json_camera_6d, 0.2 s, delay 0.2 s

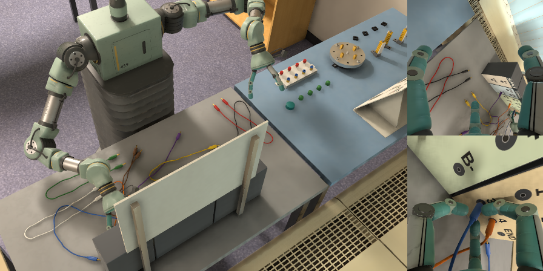R -260 335 1513, 48 88 -8, -58 25 -77, 24, tips 0 -20 133, 17 10 133, -18 10 133. L 262 -181 1689, 32 94 15, 35 2 -94, 142, tips 0 82 147, 71 -41 147, -71 -41 147. Base. Camera 2317, 3 -61 -79
{"right": {"position": [-0.260, 0.335, 1.513], "rotation": [0.658, -0.412, -0.630, -0.583, 0.249, -0.773], "gripper": 0.024, "thumb": [0.000, -0.020, 0.133], "index": [0.017, 0.010, 0.133], "middle": [-0.018, 0.010, 0.133]}, "left": {"position": [0.262, -0.181, 1.689], "rotation": [0.878, -0.352, 0.323, 0.354, 0.024, -0.935], "gripper": 0.142, "thumb": [0.000, 0.082, 0.147], "index": [0.071, -0.041, 0.147], "middle": [-0.071, -0.041, 0.147]}, "base": [0.000, 0.000, 0.000]}

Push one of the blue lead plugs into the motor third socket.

{"right": {"position": [-0.260, 0.335, 1.513], "rotation": [0.656, -0.414, -0.631, -0.585, 0.248, -0.772], "gripper": 0.015, "thumb": [0.000, -0.016, 0.133], "index": [0.013, 0.008, 0.133], "middle": [-0.013, 0.007, 0.133]}, "left": {"position": [0.262, -0.181, 1.689], "rotation": [0.878, -0.352, 0.323, 0.353, 0.024, -0.935], "gripper": 0.142, "thumb": [0.000, 0.082, 0.147], "index": [0.071, -0.041, 0.147], "middle": [-0.071, -0.041, 0.147]}, "base": [0.000, 0.000, 0.000]}
